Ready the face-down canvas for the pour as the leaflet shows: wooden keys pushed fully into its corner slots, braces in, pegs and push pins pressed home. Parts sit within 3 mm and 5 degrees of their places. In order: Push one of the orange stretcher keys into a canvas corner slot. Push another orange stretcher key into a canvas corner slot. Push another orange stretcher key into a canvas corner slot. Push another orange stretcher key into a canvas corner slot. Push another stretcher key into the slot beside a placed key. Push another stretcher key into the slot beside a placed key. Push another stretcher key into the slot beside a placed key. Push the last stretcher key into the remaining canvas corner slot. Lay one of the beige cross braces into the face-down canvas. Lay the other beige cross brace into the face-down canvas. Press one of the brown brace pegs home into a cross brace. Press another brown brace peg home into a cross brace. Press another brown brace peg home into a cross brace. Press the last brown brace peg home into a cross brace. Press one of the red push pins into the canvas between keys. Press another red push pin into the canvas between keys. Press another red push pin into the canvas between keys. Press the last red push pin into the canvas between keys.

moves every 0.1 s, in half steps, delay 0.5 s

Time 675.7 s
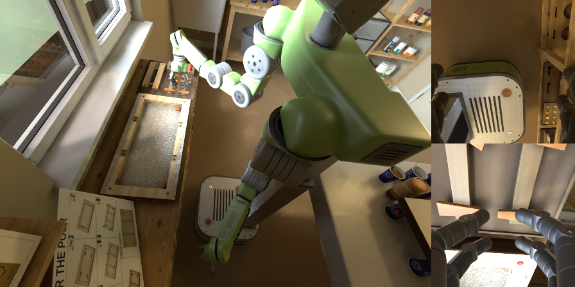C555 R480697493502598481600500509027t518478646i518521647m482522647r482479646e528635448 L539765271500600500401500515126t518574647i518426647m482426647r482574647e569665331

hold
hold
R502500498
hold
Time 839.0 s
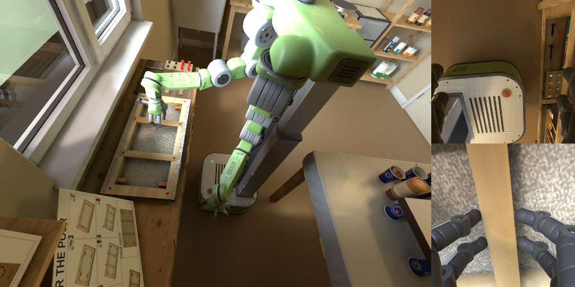C555 R458700420500600501513499599035t519470646i518521646m482524646r482474647e530638447 L542765325500600500401500515126t518574647i518426647m482426647r482574647e573668387

R497482606500504498500t500503500i500499500m500499500r500501500e505506534 Le500500502
R495482608500504500500e503508532
R493482608502504500500i500504501e499502532 Le500496500
R495488606502504500500
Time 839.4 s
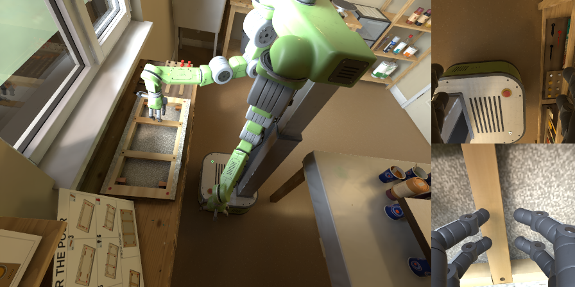C555 R458696430500600500514500599025t519478647i518519647m482520646r482480647e532635451 L542765325500600500401500515126t518574647i518426647m482426647r482574647e573669387

R493486606502504500500
R495490606502504500500
R495490608502504500500
R495494606502504500500
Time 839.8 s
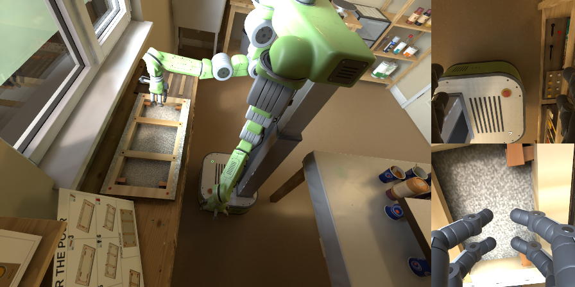C555 R456692450500600500517500599020t519481647i518517646m482518646r482482646e532637459 L542765325500600500401500515126t518574647i518426647m482426647r482574647e573669387

R493494606
R493496606502504500500
R495496606
R495498606500504502500
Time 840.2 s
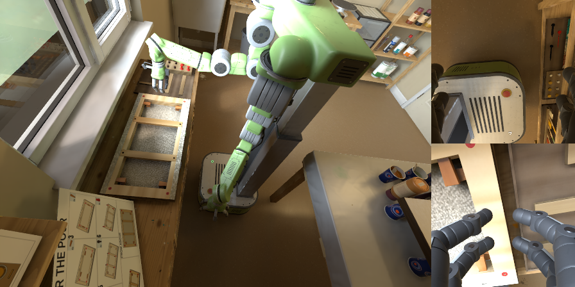C555 R455690477501600500520500598022t519481647i518519646m482518646r482481647e530635466 L542765325500600500401500515126t518574647i518426647m482426647r482574647e573669387

R495500606500504502500
R495502606502504502500
R493504606502504502500
R493506606502504502500
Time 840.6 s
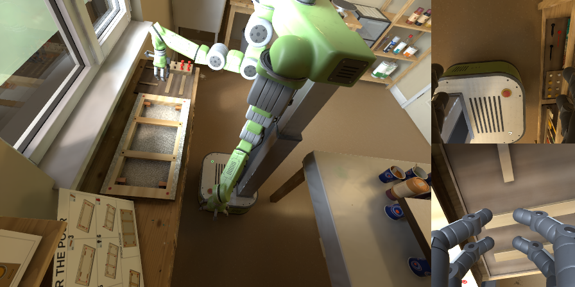C555 R453689498501600500523500597022t519481647i518519646m482518646r482481647e525632475 L542765325500600500401500515126t518574647i518426647m482426647r482574647e573669387

R493508604502504502500e468488561 Le500502500
R493508600502504502500e470488561 Le500504500
R495508590502504502500e472486557 Le500502500
R498504562e481492541
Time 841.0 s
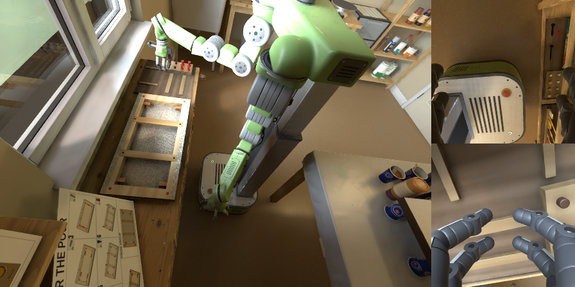C555 R451690525501600499526501597022t519481647i518519646m482518646r482481647e518629487 L542765325500600500401500515126t518574647i518426647m482426647r482574647e573669387

R499502532e491500520 Le500496500
R498500510e496504506
R498496502
R502500496
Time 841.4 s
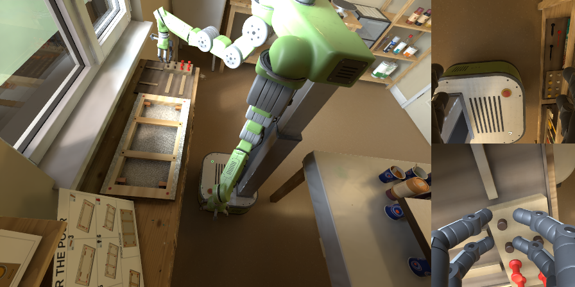C555 R450693547501600499529501596022t519481647i518519646m482518646r482481647e511625501 L542765325500600500401500515126t518574647i518426647m482426647r482574647e573669387

hold
R502500498
R502512498
R502524496500502500500
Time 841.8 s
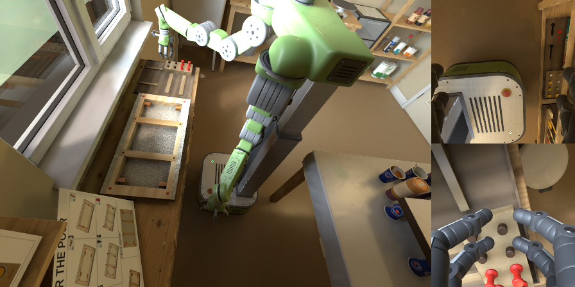C555 R450693552500600500529500596022t519481647i518519646m482518646r482481647e510624504 L542765325500600500401500515126t518574647i518426647m482426647r482574647e573669387

R502528496
R502526496
R502514498
hold
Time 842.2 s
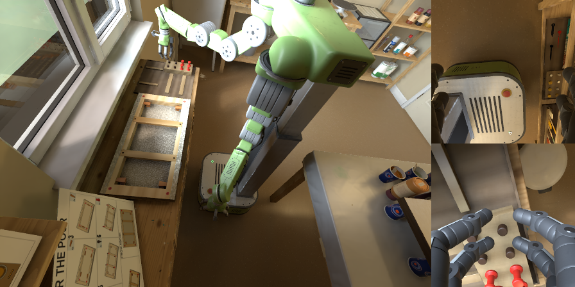C555 R450693552500600500529500596022t519481647i518519646m482518646r482481647e510625504 L542765325500600500401500515126t518574647i518426647m482426647r482574647e573669387

hold
R502498498t500503500i500498501m500498501r500503500
Rt500506500i500496501m500496501r500505500
Ri500495500m500495500r500505500
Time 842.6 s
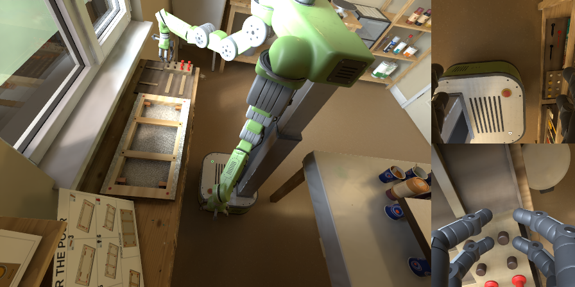C555 R450700551500600500530500595022t519481647i518519646m482518646r482481647e510627504 L542765325500600500401500515126t518574647i518426647m482426647r482574647e573669387

Rt500506500i500494500m500494500r500505500
Rt500506500i500494500m500494500r500505500
Rt500506500i500494500m500499500r500501500
Rt500506499i500494499
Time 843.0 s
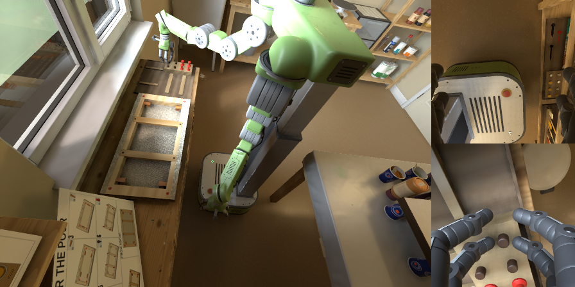C555 R450700551500600500530500595015t519485647i518517647m482517647r482484647e510627504 L542765325500600500401500515126t518574647i518426647m482426647r482574647e573669387

Rt500504500i500494500
Rt500502499i500497499m500494498r500506498
Rt500505497i500491495m500488495r500512495
hold
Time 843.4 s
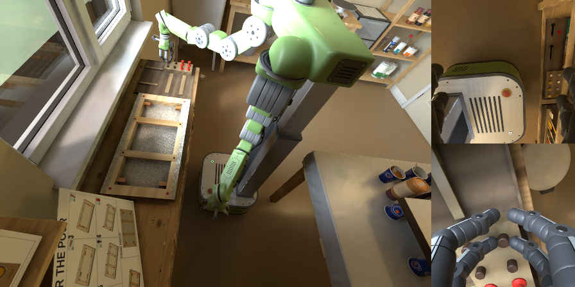C555 R450700551500600500530500595003t519492647i518511647m482514648r482486648e510627504 L542765325500600500401500515126t518574647i518426647m482426647r482574647e573669387

Rt500502499i500497498m500493498r500507498
Ri500497499m500493498
hold
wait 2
R502498496
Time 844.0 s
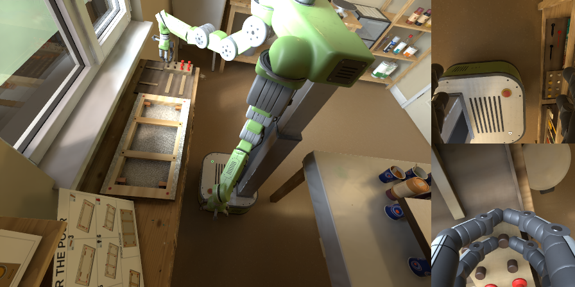C555 R450700551500600500530500595000t519494646i518507646m482513647r482487647e510627504 L542765325500600500401500515126t518574647i518426647m482426647r482574647e573669387

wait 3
R502488498
R502476498
R502454498
R504438496
R504440488
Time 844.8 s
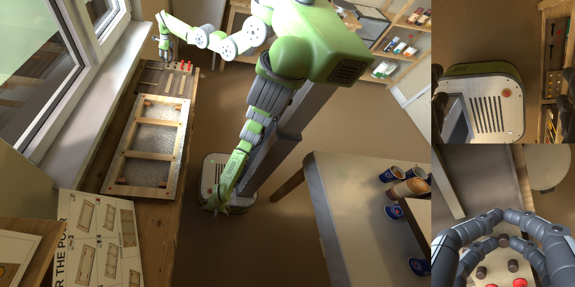C555 R450700551500600500530500595000t519494646i518507646m482514647r482487647e510627504 L542765325500600500401500515126t518574647i518426647m482426647r482574647e573669387

R505458472
R508478442500502500500
R513494414
R519500397500502498500
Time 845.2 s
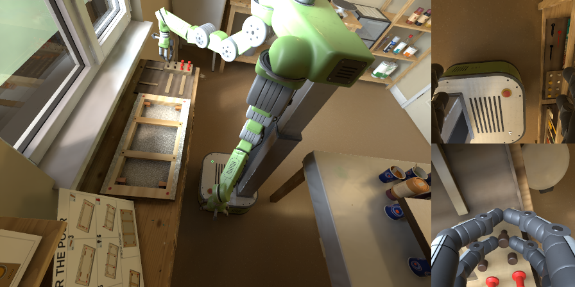C555 R450691551500600500530500595000t519494646i518507646m482513647r482487647e511625503 L542765325500600500401500515126t518574647i518426647m482426647r482574647e573669387

R521502391
R521502391498504498500
R521504391
R523504393498502498500
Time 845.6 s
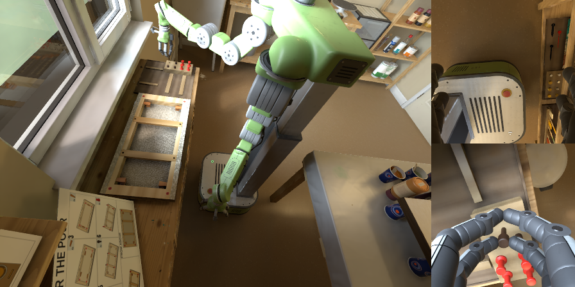C555 R451686539499600501531500595000t519494646i518507646m482513647r482487647e515628495 L542765325500600500401500515126t518574647i518426647m482426647r482574647e573669387

R523504393498502498500
R525504393500504498500
R527504393
R529504393498502498500
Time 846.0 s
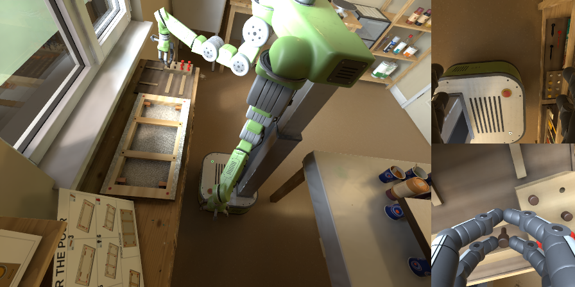C555 R455686519499600501533500595000t519494646i518507646m482513647r482487647e524635481 L542765325500600500401500515126t518574647i518426647m482426647r482574647e573669387

R529502393498504500500
R531502395498504500500
R531504395
R533504395498502498500
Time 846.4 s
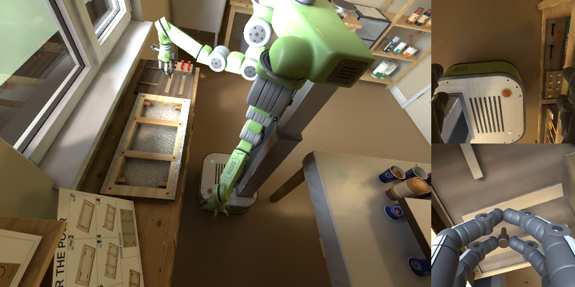C555 R460687496500600501534499594000t519494646i518507646m482513647r482487647e533639470 L542765325500600500401500515126t518574647i518426647m482426647r482574647e573669387

R535504397498504498500
R535504395
R537504395498502498500
R537504397498504500500
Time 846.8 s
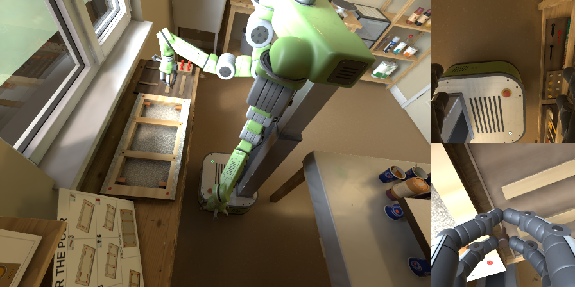C555 R466687473499600501536499593000t519494646i518507646m482513647r482487647e542642463 L542765325500600500401500515126t518574647i518426647m482426647r482574647e573669387

R539504399498504500500
R539504403
R535506411498502498500
R524516439
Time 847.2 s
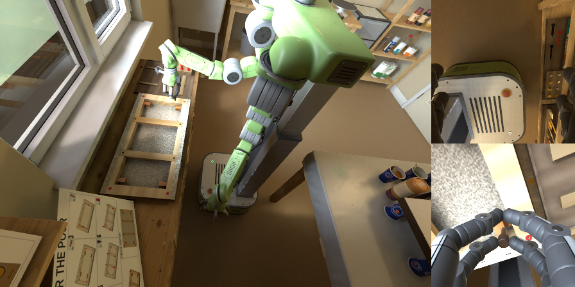C555 R473688450500600501538499592000t519494646i518507646m482513647r482487647e548644458 L542765325500600500401500515126t518574647i518426647m482426647r482574647e573669387

R515524466
R508518486
hold
hold
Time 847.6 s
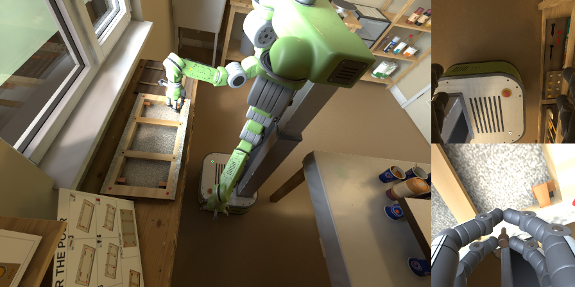C555 R482689428500600501540499592000t519494646i518507646m482513647r482487647e551646455 L542765325500600500401500515126t518574647i518426647m482426647r482574647e573669387

hold
hold
hold
R500500502
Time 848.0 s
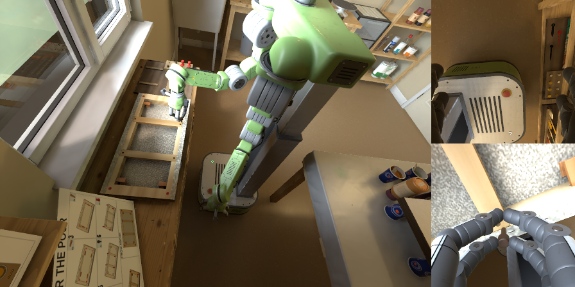C555 R484692422500600500541500591000t519494646i518507646m482513647r482487647e551648454 L542765325500600500401500515126t518574647i518426647m482426647r482574647e573669387

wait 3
R498502496
R496502492500502502500
R496502492
R498504492498500502500
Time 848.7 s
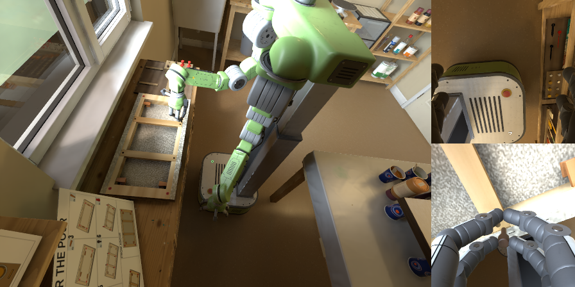C555 R484693422500600500541500591000t519494646i518507646m482513647r482487647e551648454 L542765325500600500401500515126t518574647i518426647m482426647r482574647e573669387

R500506496
R500506500
R500508500
R502510500
R502510500
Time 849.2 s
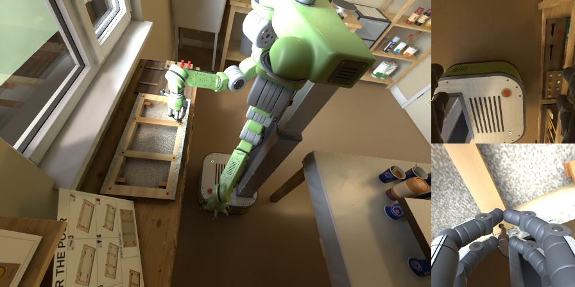C555 R483693420500600500541500591000t519494646i518507646m482513647r482487647e550649454 L542765325500600500401500515126t518574647i518426647m482426647r482574647e573669387

R502508502
R502504500
hold
hold
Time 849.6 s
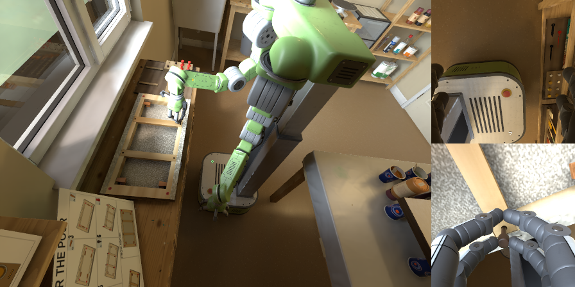C555 R483695420499600499541501591000t519494646i518507646m482513647r482487647e550650454 L542765325500600500401500515126t518574647i518426647m482426647r482574647e573669387

hold
Rt500501499i500498499m500494498r500506498
Rt500495500i500503500m500498499r500501499
Rt500490500i500509500m500503499r500496499
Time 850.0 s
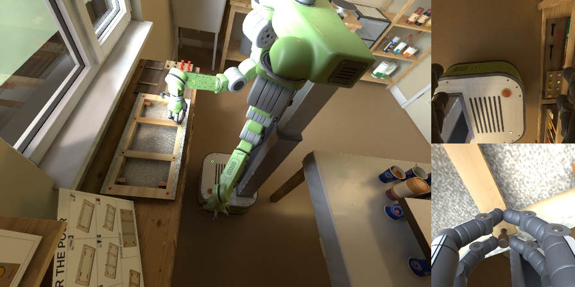C555 R483696420499600499541501591000t519494646i518507646m482513647r482487647e551651454 L542765325500600500401500515126t518574647i518426647m482426647r482574647e573669387

Rt500489501i500511501m500505500r500495500
Rm500505500r500495500
Rr500497500
Rm500501500r500499500
hold
R500496502
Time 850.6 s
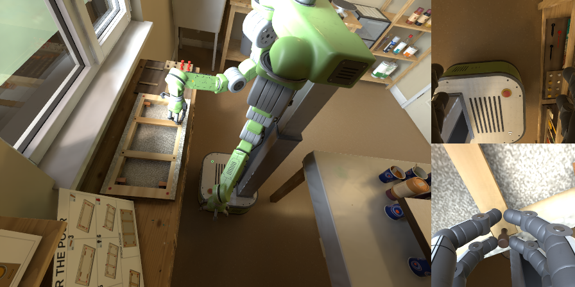C555 R483697420499600499541501591009t519487646i518512646m482515646r482485647e551651454 L542765325500600500401500515126t518574647i518426647m482426647r482574647e573669387

R500488502
R502482502
R502482500
R500486500
hold
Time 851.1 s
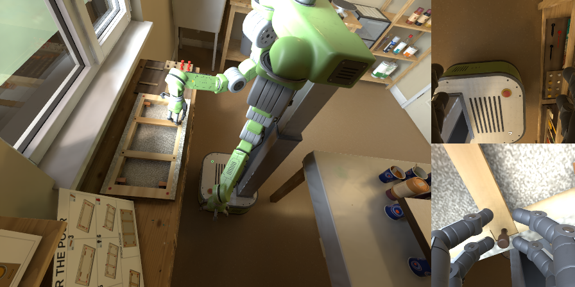C555 R483697420499600499541501591020t519482647i518518647m482519647r482481647e550651454 L542765325500600500401500515126t518574647i518426647m482426647r482574647e573669387

hold
hold
Rt500506500i500494500m500495500r500506500
hold
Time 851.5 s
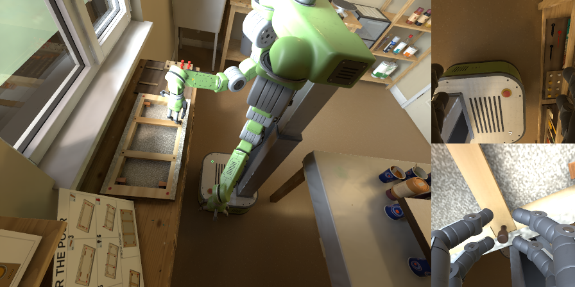C555 R483693420499600499541501591020t519482647i518518647m482519647r482481647e550649454 L542765325500600500401500515126t518574647i518426647m482426647r482574647e573669387

Rt500506500i500494500m500495500r500506500
Rt500506500i500494500m500495500r500506500
Rt500506500i500494500m500495500r500506500
Rt500506500i500494500m500495500r500506500
Ri500494500m500494500r500506500
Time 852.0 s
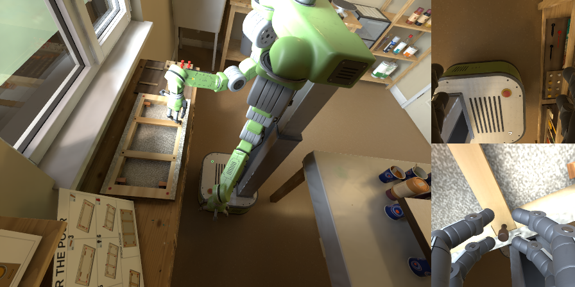C555 R483693420499600499541501591011t519487647i518514647m482515647r482486647e550649454 L542765325500600500401500515126t518574647i518426647m482426647r482574647e573669387

Rm500494500
R502502502t500505498i500493497m500495498r500506498
R502510502t500505498i500494497m500496498r500505498
R502516500t500504498m500497498
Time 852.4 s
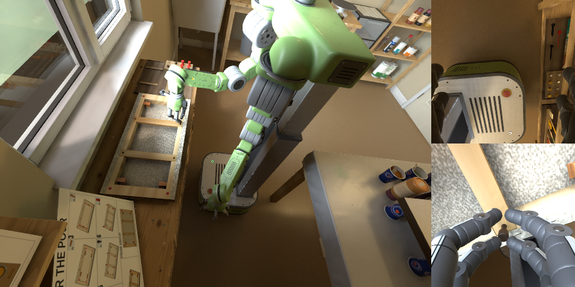C555 R483693420499600499541501591000t519494647i518508647m482509647r482492647e550649454 L542765325500600500401500515126t518574647i518426647m482426647r482574647e573669387

R502520500t500504498i500493497m500496498r500505498
R502520502t500505498m500495498
R502516502i500492497r500506498
R502516502i500493497m500494498r500506498
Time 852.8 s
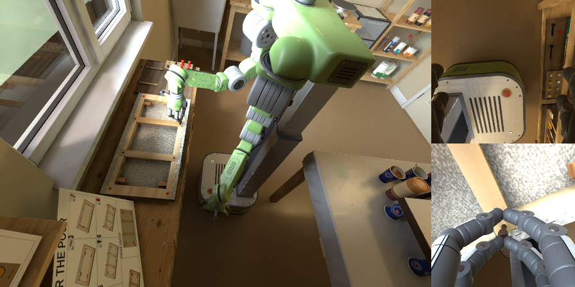C555 R483694420499600499541501591000t519494647i518507648m482507647r482494647e550649454 L542765325500600500401500515126t518574647i518426647m482426647r482574647e573669387

R502518500t500504498r500505498
R502520500m500494498
R502518502
hold
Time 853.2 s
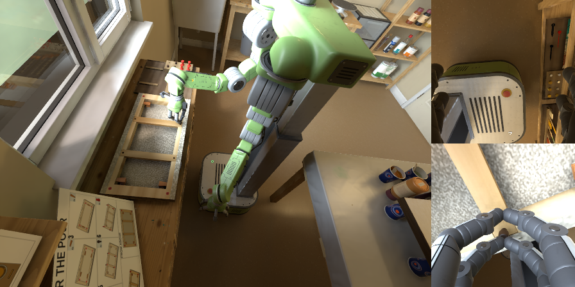C555 R483696420499600499541501591000t519495647i518507647m482508646r482495647e550650454 L542765325500600500401500515126t518574647i518426647m482426647r482574647e573669387

R504512502t500504498i500494497m500495498r500504498
hold
hold
Rt500503498
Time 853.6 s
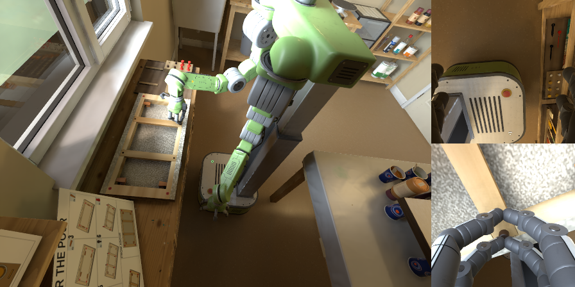C555 R483698420499600499541501591000t519494647i518507647m482508646r482495646e550651454 L542765325500600500401500515126t518574647i518426647m482426647r482574647e573669387

R502502500r500504499
R502488502m500496499
R496478514t500501498i500497498m500497499r500502499
R487480534t500495499i500504499m500504500r500495500
R480488557500502500500t500487500i500513500m500511500r500487500
R470490581500504500500t500486501i500515501m500513501r500485501
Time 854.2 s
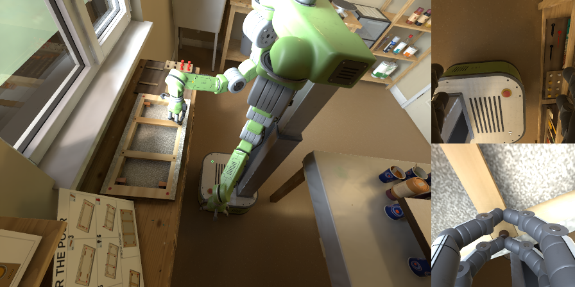C555 R483698420499600499541501591000t519494647i518506647m482507646r482495646e550651454 L542765325500600500401500515126t518574647i518426647m482426647r482574647e573669387

R467492595t500491501i500511501m500509501r500489501
R465494601502502502500i500505500r500495500
R467494601502504502500i500501500
R471492601502504500500
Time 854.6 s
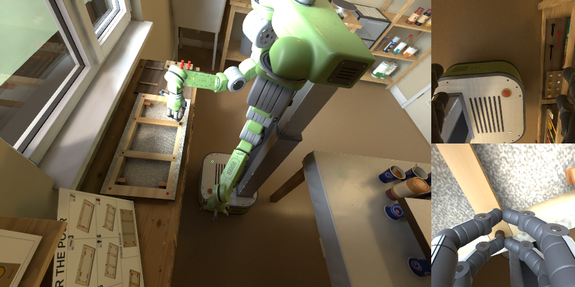C555 R480694427499600499542501591006t519488646i518510646m482511646r482490646e550649455 L542765325500600500401500515126t518574647i518426647m482426647r482574647e573669387

R473492601t500501500i500499500
R475494601502502500500
R477494601502504500500r500501500
R479494601t500501500i500499500m500499500
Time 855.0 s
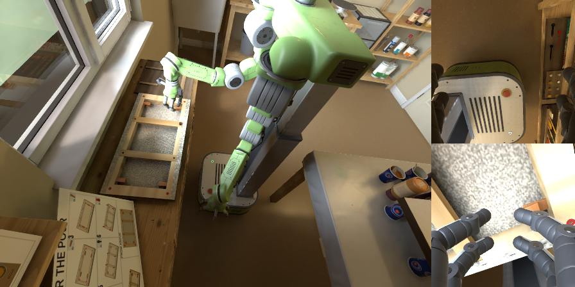C555 R473693446499600499543502590025t519479647i518520647m482520647r482480647e547648459 L542765325500600500401500515126t518574647i518426647m482426647r482574647e573669387

R481496603502504502500
R485496602
R487494602502504500500
R489496604
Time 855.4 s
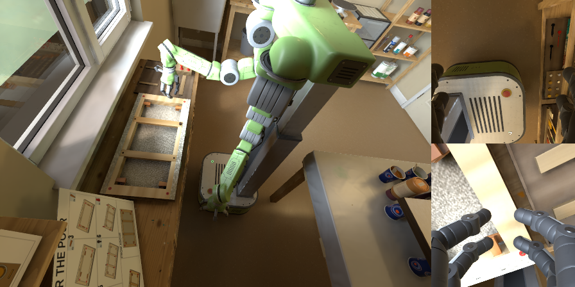C555 R467692468500600499546501589024t519480647i518520647m482520647r482480646e541645463 L542765325500600500401500515126t518574647i518426647m482426647r482574647e573669387

R491496604502502500500
R493496602502504502500
R495496602
R497496604502504500500
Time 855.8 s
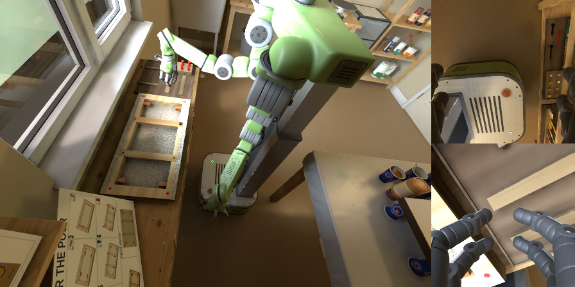C555 R463691491499600499548501588022t519481647i518519647m482519647r482481646e535642471 L542765325500600500401500515126t518574647i518426647m482426647r482574647e573669387

R499496604
R501498604502502502500
R503498600502504502500
R505498596
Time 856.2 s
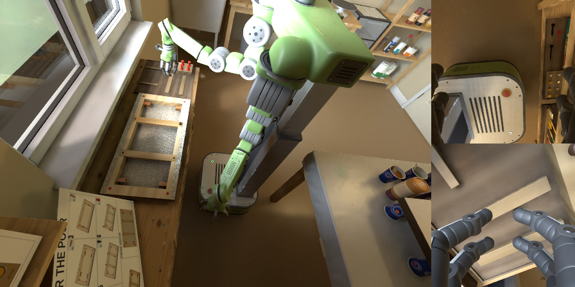C555 R461691517500600499550501586022t519481647i518519647m482519647r482481646e528639481 L542765325500600500401500515126t518574647i518426647m482426647r482574647e573669387

R504496576
R503496546504502502500
R503498520
R502498504502500500500
